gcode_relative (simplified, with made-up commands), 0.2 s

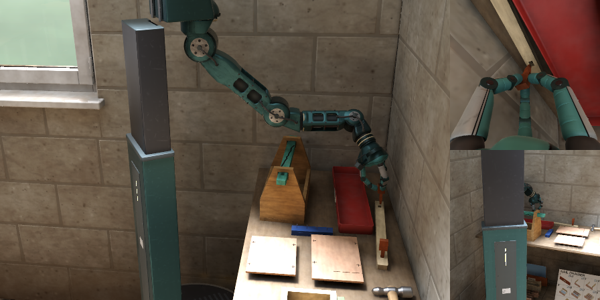R 593 -338 100, 25 -19 -95, 9 98 -17, 11, tips 0 -14 152, 13 7 152, -11 7 152. Base. Camera -508 -1660 921, 34 86 -38, 93 -38 -1

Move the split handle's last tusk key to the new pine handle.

G91 G1 X0.9 Y-0.2 Z-5.5 A1.1 B0.8 C-0.5 S0.2
